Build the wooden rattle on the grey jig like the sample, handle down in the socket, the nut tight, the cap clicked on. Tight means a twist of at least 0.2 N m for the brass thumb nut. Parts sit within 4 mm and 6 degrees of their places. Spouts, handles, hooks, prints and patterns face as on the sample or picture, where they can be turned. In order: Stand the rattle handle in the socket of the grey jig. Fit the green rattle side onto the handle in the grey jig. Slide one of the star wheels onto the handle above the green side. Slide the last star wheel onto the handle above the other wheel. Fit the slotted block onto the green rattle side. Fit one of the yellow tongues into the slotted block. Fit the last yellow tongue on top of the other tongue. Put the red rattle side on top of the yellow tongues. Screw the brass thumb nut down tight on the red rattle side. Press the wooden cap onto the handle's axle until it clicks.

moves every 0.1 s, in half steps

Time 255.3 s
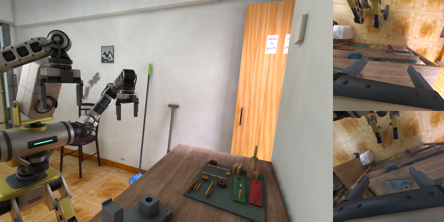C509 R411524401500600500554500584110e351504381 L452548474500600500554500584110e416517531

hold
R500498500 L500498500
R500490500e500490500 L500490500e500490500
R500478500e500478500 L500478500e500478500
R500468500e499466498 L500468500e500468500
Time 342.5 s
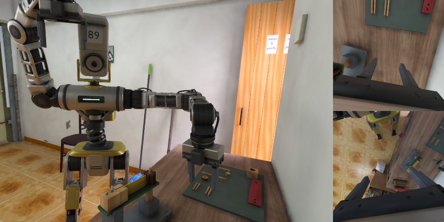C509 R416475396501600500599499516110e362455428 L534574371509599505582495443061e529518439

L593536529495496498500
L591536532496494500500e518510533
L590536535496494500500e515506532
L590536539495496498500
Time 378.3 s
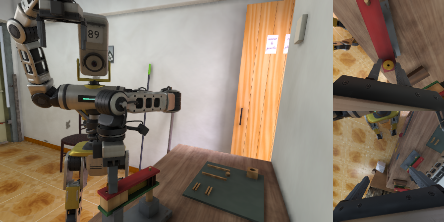C509 R416475396501600500599499516110e362455428 L469567351500600500545499411037e504516414

L500500500500390500500
L500500500500390500500
L500500500501388502500
L500500500501388502500e500494500
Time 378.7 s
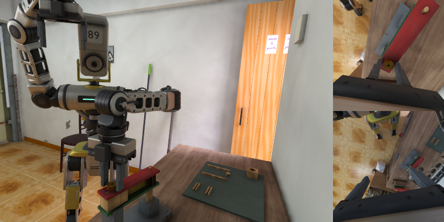C509 R416475396500600500599500516110e362455428 L469567351500600500597500475037e504515414

L500500500500390500500
L500500500500390500500
L500502500500390500500
L500500500500388500500e502494504
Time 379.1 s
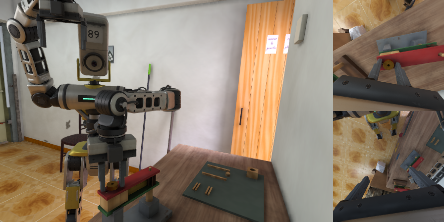C509 R416475396501600500599499516110e361455428 L469567351500600500584500555037e504514414

L500500500500388500500
L500498500500390500500
L500500500500390500500e501494502
L500500500500390500500
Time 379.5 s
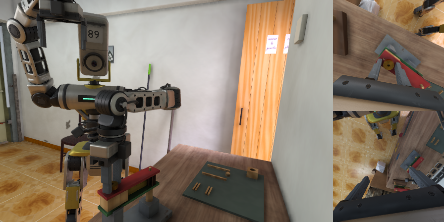C509 R417475396501600500599500516110e362455428 L469567351500600500515500599037e504513414

L500500500500390500500
L500502500500396500500e498492501
L500500500500436500500
L500498500500478500500
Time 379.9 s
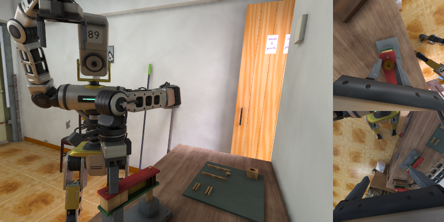C509 R416475396501600500599500516110e362455428 L469567351500600500456500590037e504512415

hold
hold
L500500500500504500480
L500500500500514500500
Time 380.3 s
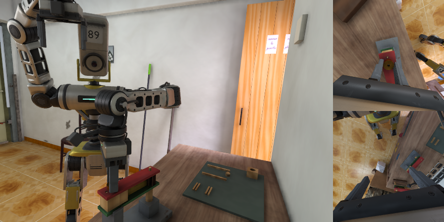C509 R416475396501600500599500516110e362455428 L469567351500600500458500591026e504512415

L500500500500550500500
L500500500500590500500
L500500500500608500500
L500500500500612500500e504504503
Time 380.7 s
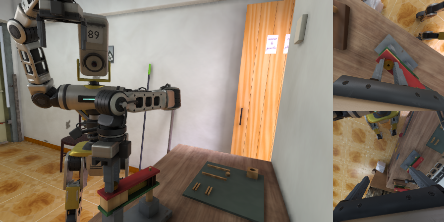C509 R416475396500600500599500516110e362455428 L469567351500600500523500597026e504513414

L500500500500612500500
L500500500500612500500
L500500500500612500500e500500500
L500500500500612500500
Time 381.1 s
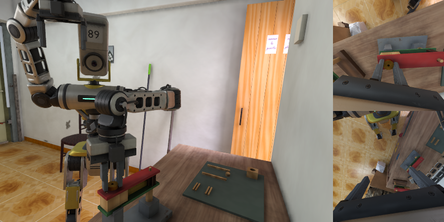C509 R416475396501600500599499516110e361455428 L469567352500600500588500547026e504514414

L500500500500612500500
L500500500500612500500e500500500
L500500500500612500500
L500500500500612500500
